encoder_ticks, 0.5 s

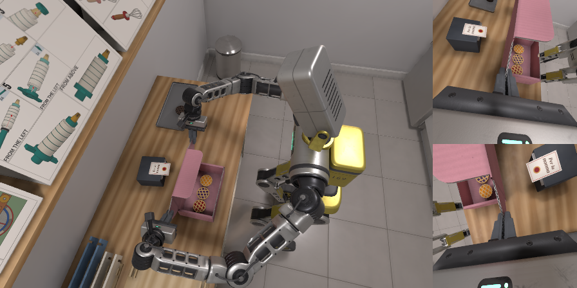R joints 77 17 -58 79 -97 95 -32, 505 -5 980, 0 39 -92, 100 -1 0, 2. L joints 62 52 -37 62 -69 103 -79, 507 317 981, 0 -77 -64, -100 1 0, 2. Torso joints 365. Base. Camera 249 498 1917, 14 -47 -87, -97 -22 -4
2920,2238,1384,2946,949,3126,1688,2,2756,2634,1623,2749,1268,3216,1152,2,365,0,0,2048

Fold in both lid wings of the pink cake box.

2894,2265,1391,3072,884,3114,1934,3,2624,2755,1677,2964,1302,3022,1327,3,364,0,0,2048
